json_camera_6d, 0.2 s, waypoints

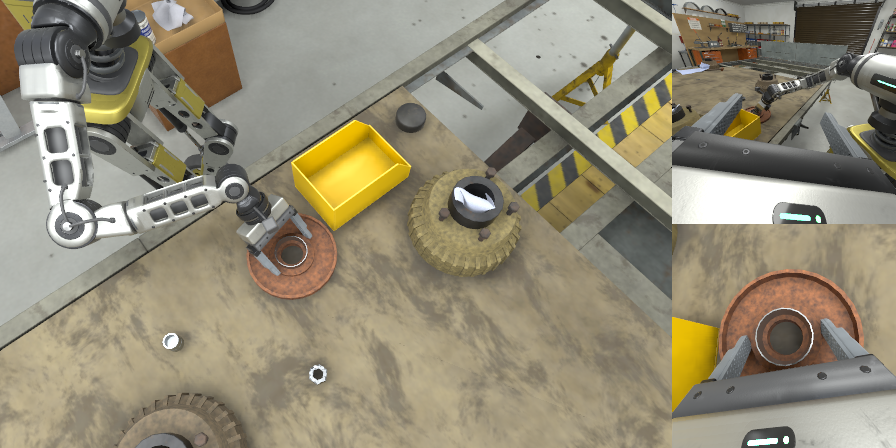R -99 59 1011, 47 66 58, -61 72 -32, 98. L -80 -549 923, -36 87 -33, -91 -26 31, 110. Camera 969, 1 -42 -91
{"right": {"position": [-0.099, 0.059, 1.011], "rotation": [0.633, 0.205, -0.746, -0.612, 0.723, -0.320], "gripper": 0.098}, "left": {"position": [-0.080, -0.549, 0.923], "rotation": [-0.187, -0.417, -0.889, -0.915, -0.256, 0.313], "gripper": 0.110}}

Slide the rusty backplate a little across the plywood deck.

{"right": {"position": [-0.114, 0.060, 1.010], "rotation": [0.633, 0.206, -0.746, -0.613, 0.722, -0.321], "gripper": 0.087}, "left": {"position": [-0.080, -0.549, 0.923], "rotation": [-0.187, -0.417, -0.889, -0.915, -0.256, 0.313], "gripper": 0.110}}
